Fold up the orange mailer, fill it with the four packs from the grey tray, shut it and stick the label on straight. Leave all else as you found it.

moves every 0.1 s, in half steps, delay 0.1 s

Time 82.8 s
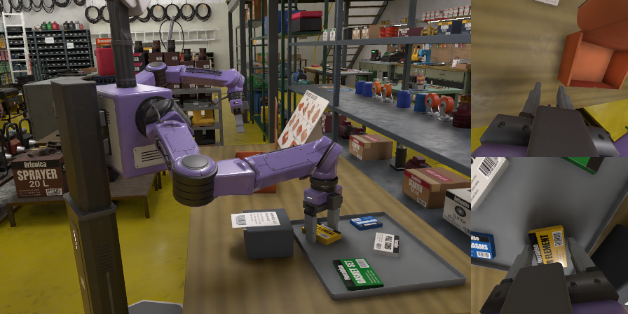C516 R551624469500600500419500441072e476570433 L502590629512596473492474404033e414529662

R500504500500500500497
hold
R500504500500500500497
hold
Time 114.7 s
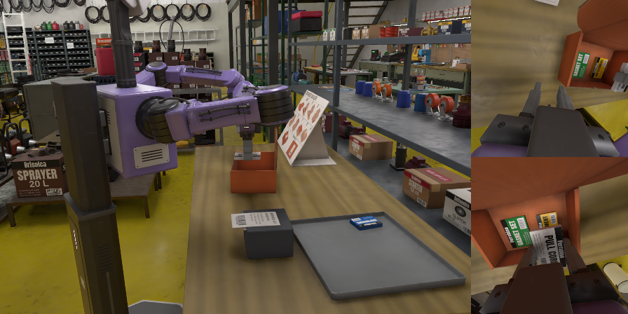C516 R507598566500600500492500400054e522539483 L502590629512596473492474404033e414529662

hold
hold
R509526498
R517552499
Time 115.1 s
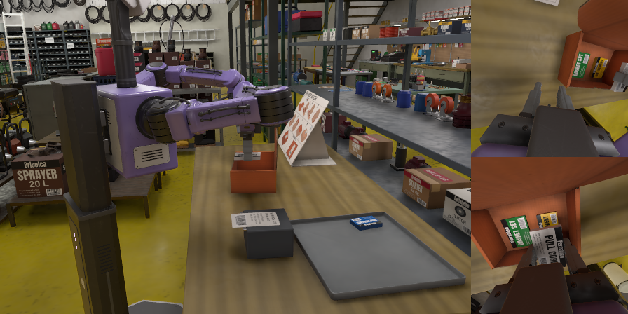C516 R507598566500600500492500400054e522539483 L502590629512596473492474404033e414529662

R517580499e504540499
R511588499e505548505
R502580499
R498564499
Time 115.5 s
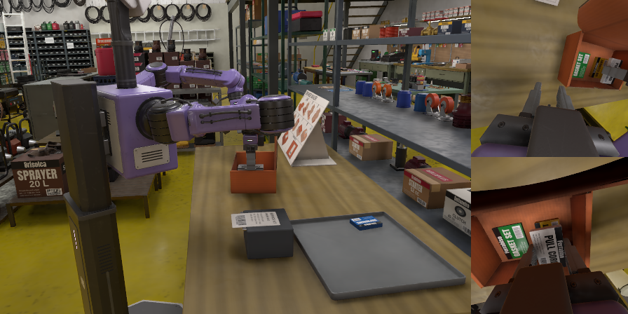C516 R510611566500600500492500400054e523545483 L502590629512596473492474404033e414530662

R498546499
R500534500
R500518500
hold
